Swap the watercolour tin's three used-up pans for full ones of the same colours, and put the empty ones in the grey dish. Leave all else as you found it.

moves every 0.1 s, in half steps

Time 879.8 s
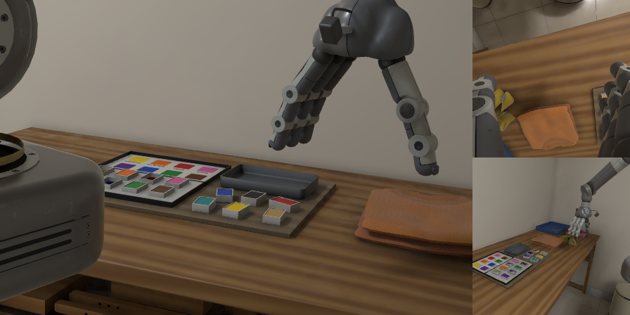C514 R539547462500600500420500560152t500408676i530590678m500590678r470590678e476423409

hold
Ri500503499r500503499
Ri500513494r500513494
Ri500520490r500520490
Ri500527483r500527483
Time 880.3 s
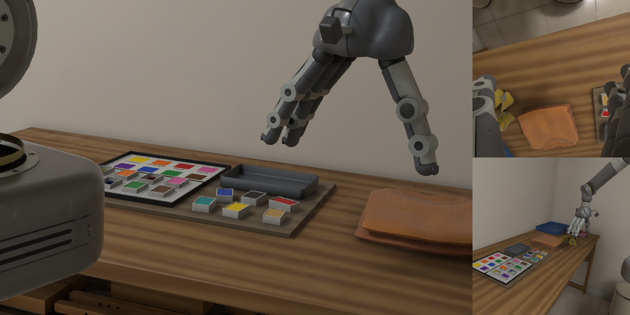C514 R539547462500600500420500560152t500408676i530602673m500590678r470602673e476423409

Ri500521485r500521485
Ri500513489r500514489
Ri500507494r500507494
hold
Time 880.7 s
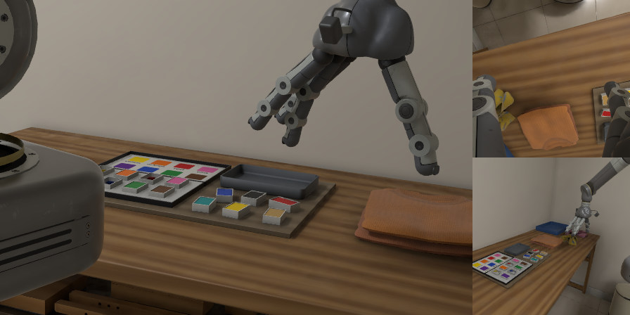C514 R539547462500600500420500560152t500407676i530624657m500590678r470624657e476423409

Rt500501500m500499500
R495500504t500509500m500491500
R488500513t500512500m500488500
R475500526500498500500t500511499m500489499
R464502541500496500500t500509499m500490499
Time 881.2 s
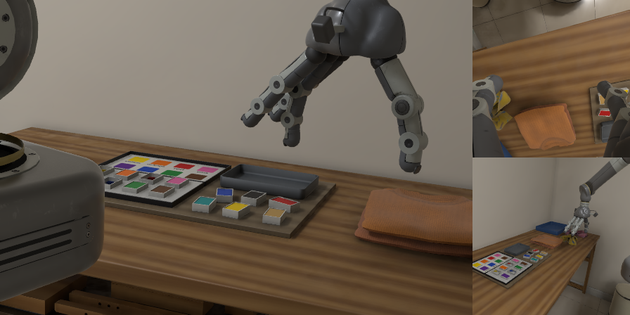C514 R536547465500600500420500559136t500419676i530625657m500578678r470625657e475423410

R450504556500496500500t500507500m500489500
R438506569500494500500t500507500m500488500
R427508581500492500500t500507500m500488500
R418510592501492502500t500507500m500488500
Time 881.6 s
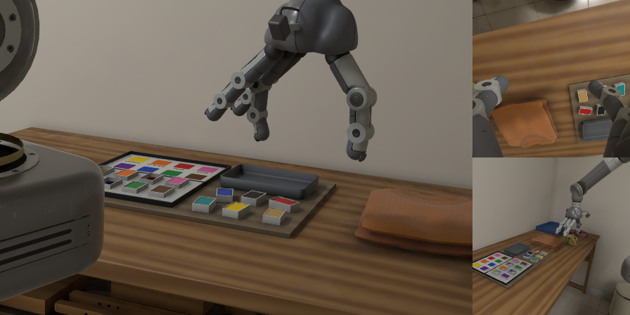C514 R526548477500600500417500556116t500426676i530625657m500565678r470625657e473424415

R413514595501492502500t500508500m500488500
R412514597501492502500t500508500m500488500
R413514595501492502500t500509500m500488497
R412516597501492502500t500509499m500488491
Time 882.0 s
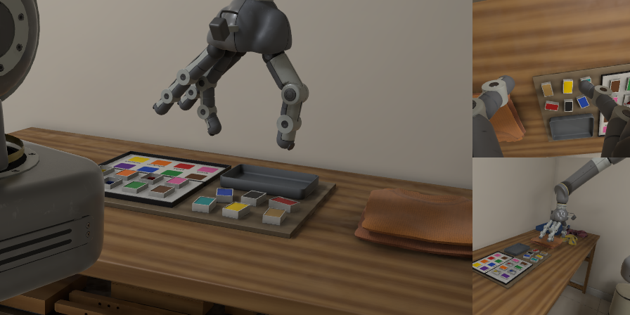C514 R507551499499600500414500551093t500434676i530625657m500551678r470625657e471428426

R413518595502494499500t500510500m500487485
R412518597502492499500t500510500m500488486
R412518597501492502500t500510500m500489491
R413520595501492502500t500511495m500490496
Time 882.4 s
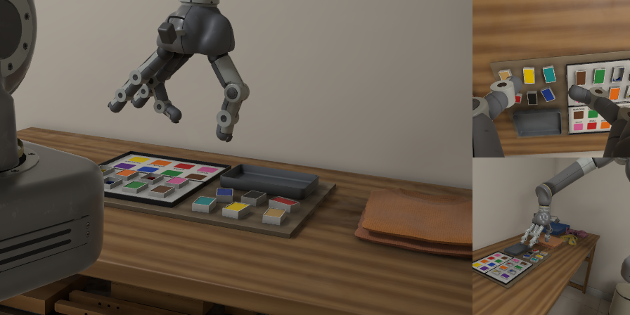C514 R485555523499600499411500546062t500447676i530625657m500532661r470625657e468436440

R414522597503492500500t500512490m500494499
R413522595503492500500t500512485m500495500e465554567
R413522595501492502500t500513486
R414522597501492502500t500510491
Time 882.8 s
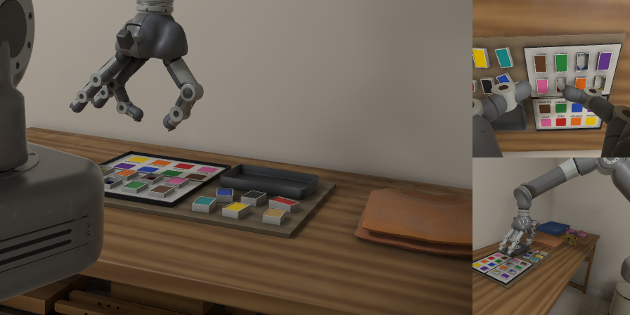C514 R466560545499600499409499540038t500463662i530625657m500525660r470625657e461449456

R421522592503492500500t500507496
R427522581504494502500t500505499
R439518568504494502500t500505501
R452514554t500504501
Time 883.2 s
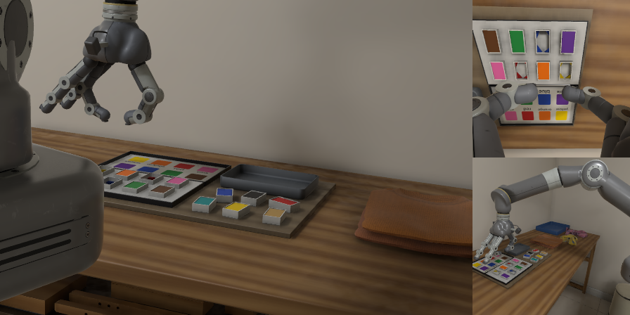C514 R451565562498600500407499536031t500470657i530625657m500524660r470625657e453467469

R467510539503496500500
R480506525
R490502513
R498500504
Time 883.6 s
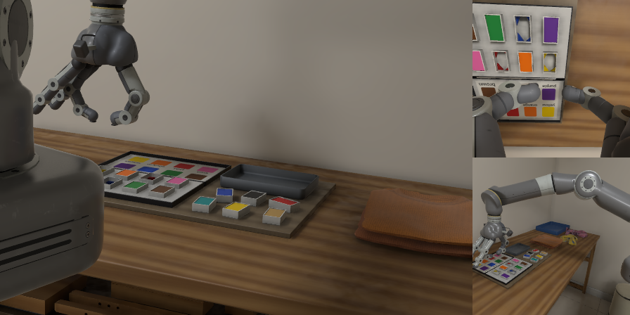C514 R444567570498600501406498534027t500473658i530625657m500524660r470625657e450475473

R500500500500500500500
R502500499
hold
R500512497
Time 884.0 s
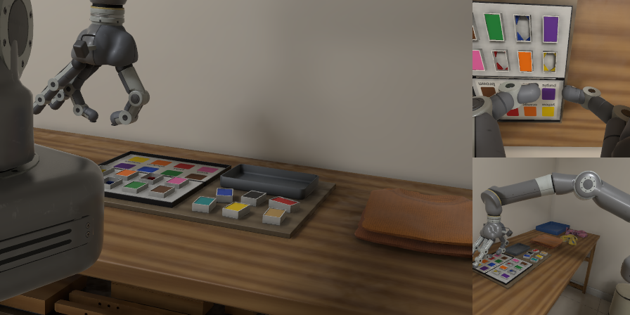C514 R444567570498600501406498534027t500474658i530625657m500524660r470625657e450475473

R499534496
R500550494500498500500
R500552494
R500550494500498500500
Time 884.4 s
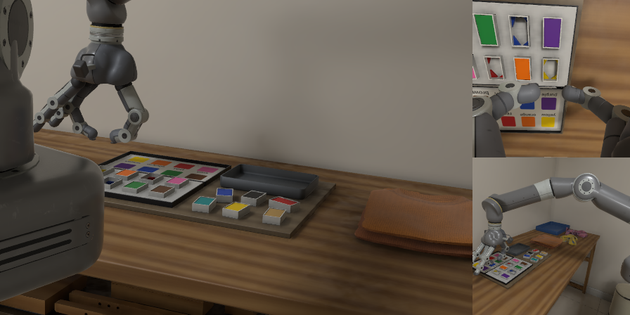C514 R444575569499600500406499533027t500474658i530625657m500524660r470625657e450478474

R499552496
R499548496
R500532497
R502520499
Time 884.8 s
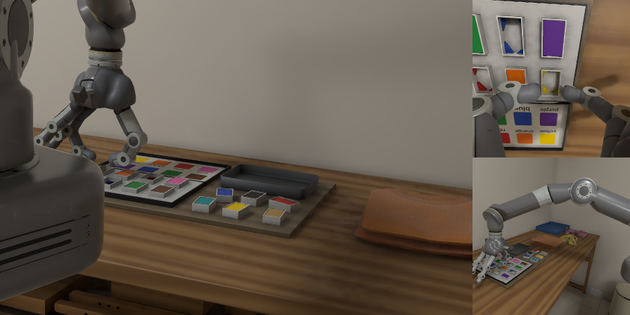C514 R444585568499600500406499533027t500474658i530625657m500524660r470625657e451482476

R500514500
R500508500
R500502500m500499500
Rt500504500m500495500
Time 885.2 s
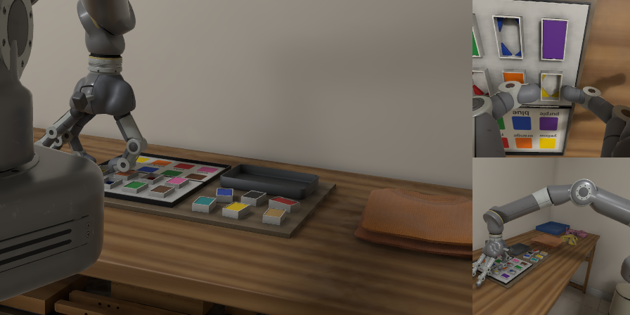C514 R444588568499600500406499533027t500474658i530625657m500524660r470625657e451483476

R499502498m500495500
Rt500504500m500495500
Rt500503500m500496500
Rt500500499i500499501m500497498r500499501
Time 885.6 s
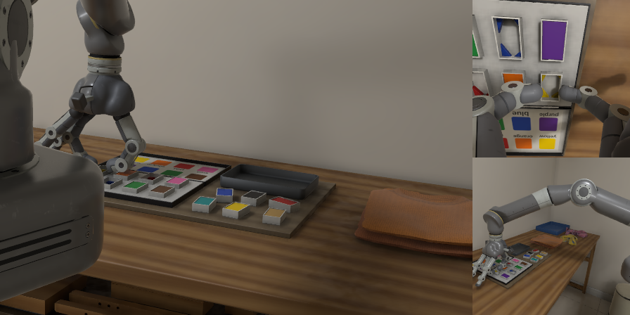C514 R444588568499600500405499533020t500477659i530625657m500520661r470625657e450483476

R502500499t500501498i500494505m500495497r500493506
Ri500493506
Rt500503499i500492506m500495498r500492506
R500496500i500492506r500492506
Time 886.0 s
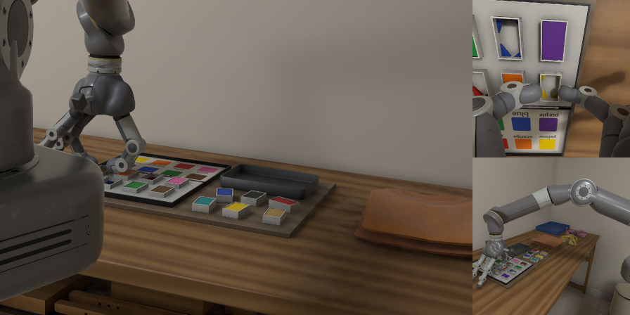C514 R444588568499600500405499533020t500476658i530618662m500519660r470618663e451482476

R500494500i500492506r500492506
R500486500i500492505r500492505
R502476499t500503498i500492505r500492505
R510470499i500492505r500494504
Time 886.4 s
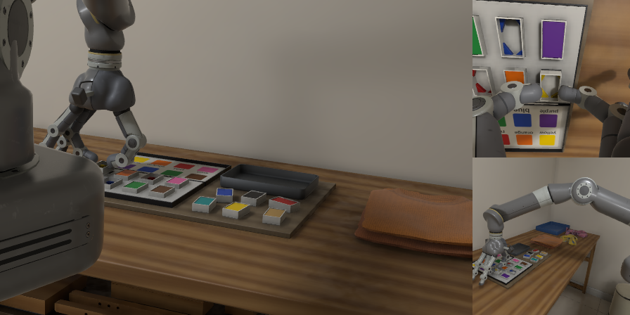C514 R444585568499600500406498533020t500476658i530608669m500519660r470608669e451481475

R520472499r500495503
R540476500
R560484499501500502500
R580492498
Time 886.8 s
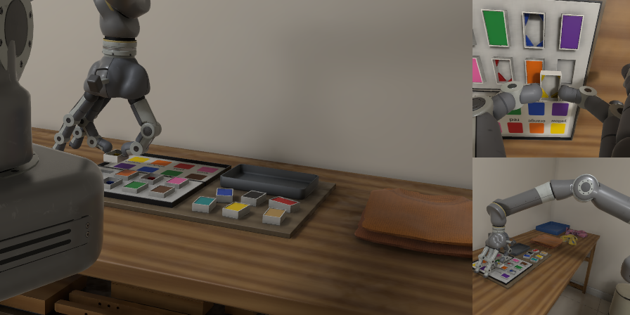C514 R452580568498600501406498533020t500476658i530603672m500519660r470603672e455478474

R592496497500500503500
R599498499
R604502498500502503500
R602502497
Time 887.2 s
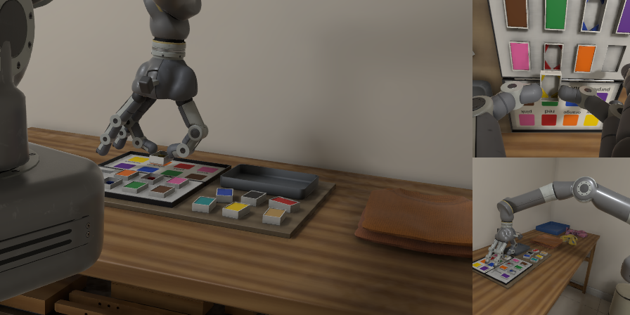C514 R471580567497600501406496533020t500476658i530603672m500519660r470603672e466480473

R604500498
R601498498501500502500
R602500499
R594502499501502502500
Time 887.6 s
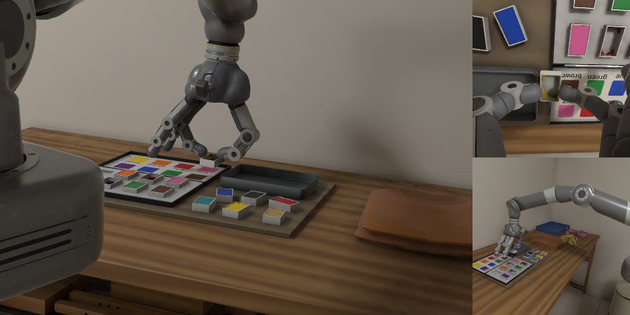C514 R496580566495600501406495533020t500476658i530603672m500519660r470603672e477487472

R578506499
R557504499
R537504500
R518504500
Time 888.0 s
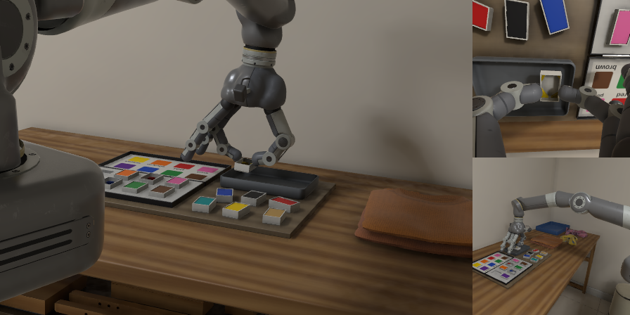C514 R510581566494600502406494534020t500476658i530603673m500519660r470603672e482496472

hold
R502500499
hold
hold
